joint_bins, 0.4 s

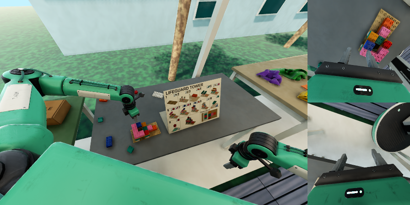R joints 51 75 -78 135 64 -80 4, 361 -326 79, 0 -1 -100, -84 54 -1, 80. L joints 87 56 -107 125 77 -75 -148, 451 241 112, 1 0 -100, -63 -78 0, 48. Torso joints 619. Base. Head 15 48. Camera 130 19 668, 65 17 -74, 26 -97 0

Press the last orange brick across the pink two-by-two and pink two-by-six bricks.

128 128 128 128 128 128 128 185 133 154 130 105 142 130 172 112 128 128 128 128 128 128
